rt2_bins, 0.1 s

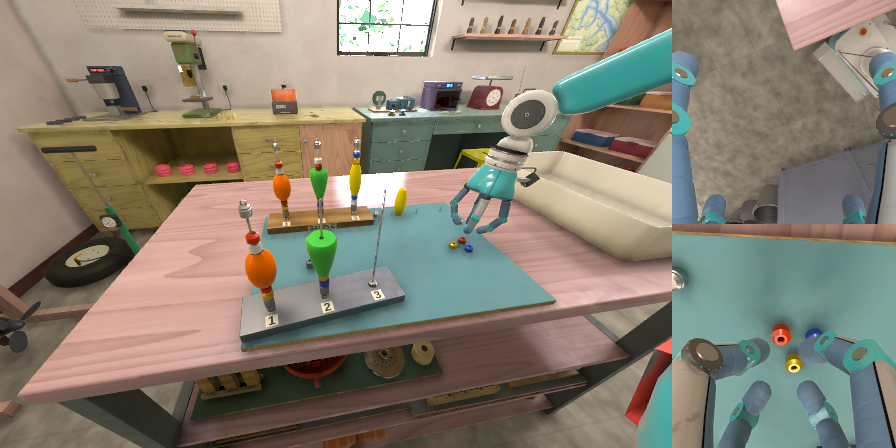R 339 -498 66, 4 15 -99, -43 90 12, 30, tips 0 -22 123, 22 0 123, 0 22 123, -22 0 123. L 476 258 403, 0 0 -100, 0 -100 0, 126, tips 0 73 123, 73 0 123, 0 -73 123, -73 0 123. Base. Head -32 34. Camera 151 -46 338, 70 -43 -57, -52 -85 0

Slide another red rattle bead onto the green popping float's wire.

0 128 127 124 128 128 128 194 128 128 128 128 128 128 128 128 128 128 128 128 128 128 128 128 128 128 0 128 128 128 128 128 128 128 128 128 128 128 128 128 128 128 128 128
